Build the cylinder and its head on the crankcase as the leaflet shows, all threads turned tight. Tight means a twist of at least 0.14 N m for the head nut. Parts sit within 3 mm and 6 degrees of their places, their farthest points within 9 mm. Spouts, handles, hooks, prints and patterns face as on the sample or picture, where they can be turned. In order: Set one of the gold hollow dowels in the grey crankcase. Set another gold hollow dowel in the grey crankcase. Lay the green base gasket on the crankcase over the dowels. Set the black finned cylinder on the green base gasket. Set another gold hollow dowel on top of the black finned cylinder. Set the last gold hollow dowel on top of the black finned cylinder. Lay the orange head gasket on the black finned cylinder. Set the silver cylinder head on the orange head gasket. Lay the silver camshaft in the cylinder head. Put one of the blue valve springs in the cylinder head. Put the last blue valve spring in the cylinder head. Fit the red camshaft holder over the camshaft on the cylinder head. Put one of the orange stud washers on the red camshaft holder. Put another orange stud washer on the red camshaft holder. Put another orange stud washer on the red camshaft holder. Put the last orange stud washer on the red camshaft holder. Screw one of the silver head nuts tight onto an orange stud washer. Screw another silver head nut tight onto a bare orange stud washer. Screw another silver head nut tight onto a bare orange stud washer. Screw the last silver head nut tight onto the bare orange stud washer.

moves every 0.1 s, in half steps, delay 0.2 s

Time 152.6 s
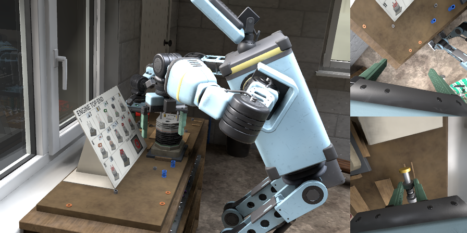C517 R469647680500600500402500518027e530574719 L498600525499600501591501541110e548565468

R566410509e546452545
R565410505
R563410498
R563410490
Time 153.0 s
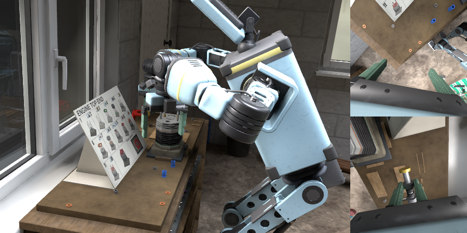C517 R483628682500600500402500518027e539563730 L498600525498600501591501541110e548564468

R560412477
R555418459e511458499
R543442431500500500500e489458480
R532468405499500502500 L500500500
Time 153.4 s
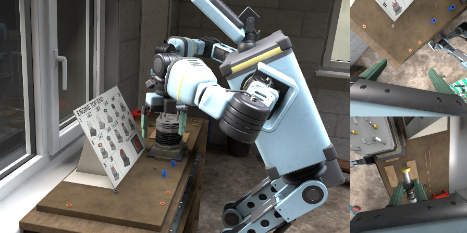C517 R496609679500600500402500518027e547555735 L498600525499600501591501541110e548564468

R521486392
R513494390501500502500
R513500392501500504500
R511500397e451480427
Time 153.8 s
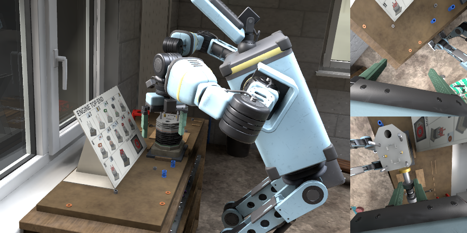C517 R502603658499600500402499518027e540548728 L498600525498600501591501541110e548565468

R510500418499500502500
R507498442
R504498468
hold
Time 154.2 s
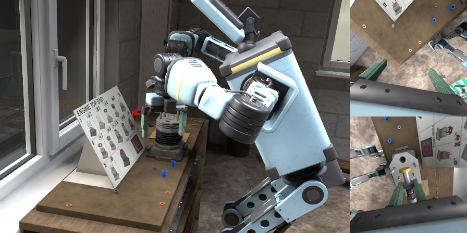C517 R505603638497600501402496518027e530544712 L498600525499600501591501541110e547565468

R500500500499500502500
hold
R500498500500500500500
R500500500
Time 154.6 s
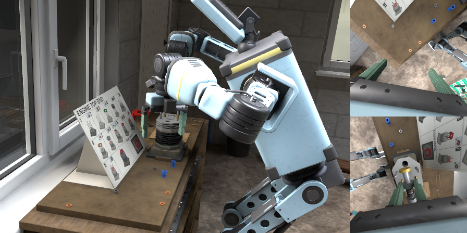C517 R505603636496600501402496518027e528544709 L498600526498600501591501541110e548565468

R500516500
R500534500
R500546500
R500550500
R500546500
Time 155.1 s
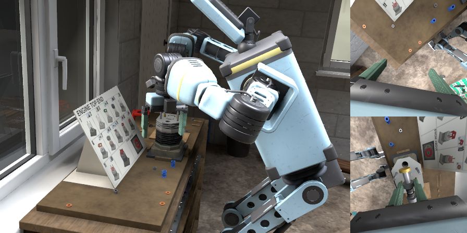C517 R505607636496600501402496518027e527546709 L498600525498600501591501541110e548565468

R500538500
R500530500
R500520500
R500510500
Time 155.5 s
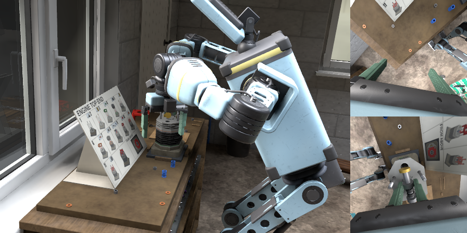C517 R505617636496600501402496518027e525551709 L498600525499600501591501541110e548565468

hold
hold
R500502500501500498510 L501516519500516500460
R500498500501500498509e501492498 L502534538500536500460
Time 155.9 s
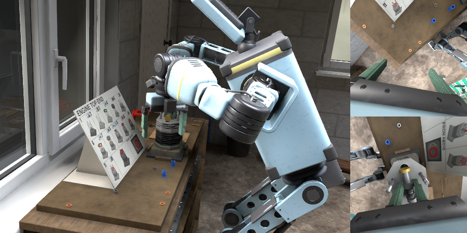C517 R505619636496600501402496518027e525553709 L499600525498600501591501541110e548565468

R500480500 L501552556500554500460
R500456500 L504564569500566500460
R501440504500504500500 L506568576500570500460e440490531
R497432512498510501540 L504568576500570500470e434488538
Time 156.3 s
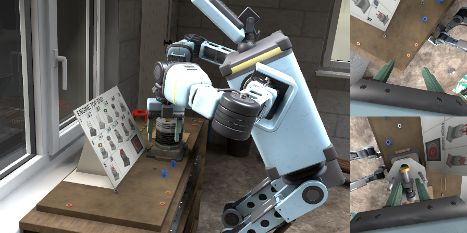C517 R505616636497600501402496518036e525551708 L499609535499600501599501511067e543564470

R487440540496530501540 L504568576500572500500e426496544
R479454569494552500540 L504568576500572500500e426506551
R474472590492560500540 L504568578502572501500e427510557
R472492598493556502535 L504568578502572499500e427514565
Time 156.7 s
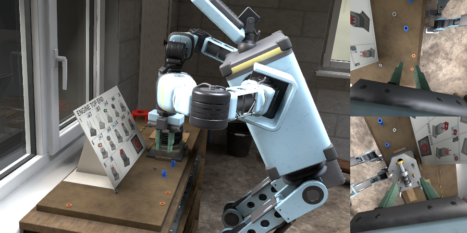C517 R503603642496600499406496534066e529545712 L500625552500600500591500458030e528562478

R470514597495544503500 L504568576500570500500
R469532593498532501500 L502564571500566500500
R467542591498526501500 L501552556502554501500
R467542591498524501500e537524539 L502536540502538501500
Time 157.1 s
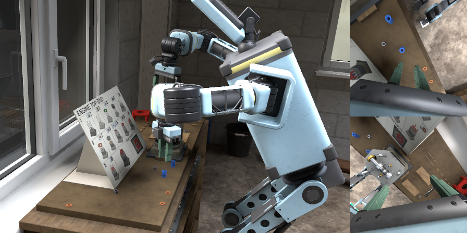C517 R497603662494600496425498567108e540546727 L501640569500600500556500417030e511566492

R468540589498522501500 L501518519502520501500
R468542589499524504500 L500504506
R469544591499524504500
R469542591498524501500
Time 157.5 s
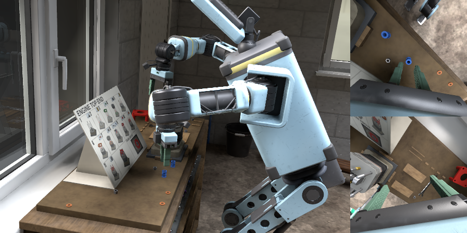C517 R490613682492600495439499579108e548552736 L501647576501600501533501406030e504570502

R467542591498524501500
R467544591499524504500
R467542591499524504500e512516509
R469542591499524504500
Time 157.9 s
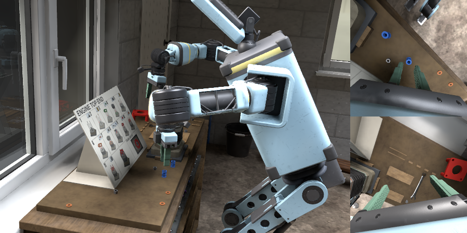C517 R483622702490599495455500589108e554559741 L501646576500600501534501406030e504570502

R469542591499524504500
R469542591499524504500
R468540589499524504500
R468542589499524504500
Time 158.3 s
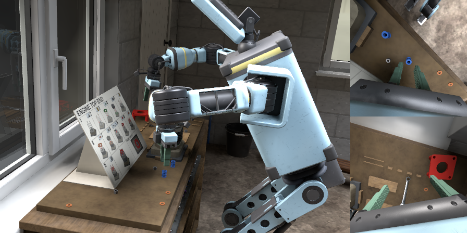C517 R476632722487599496472500596108e556563743 L501646576500600501534501406030e504570502

R468542589499524504500
R469540585501524502500
R475532568501518502500
R483522547501512502500
